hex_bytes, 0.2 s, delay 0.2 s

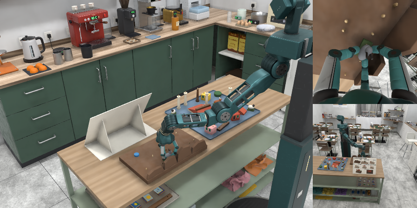R 16 1052 1307, 8 99 -7, 61 -11 -79, 32, tips 0 -24 152, 22 13 152, -21 12 152. Base. Camera 1111, -2 49 87, 100 4 0

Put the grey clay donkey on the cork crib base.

800800800800800800B928007E17FF800800800800800800800800800
